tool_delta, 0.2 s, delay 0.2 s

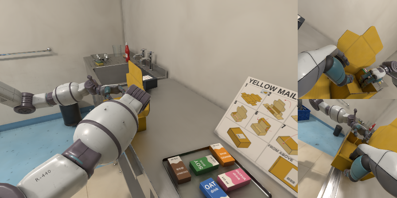R -110 491 634, -1 100 3, -34 -3 94, 4, tips 22 48 151, 29 71 153, 5 73 152. L -185 437 847, 39 19 -90, -92 12 -37, 41, tips 24 -29 153, 30 -90 155, 9 -91 154. Base. Camera 523, -1 46 89, 100 2 0

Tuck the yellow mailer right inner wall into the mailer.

R497501517509500500496t502518493i500488495m500496499 L489500502499501497502t497503500i500501500m497501500 B500500500
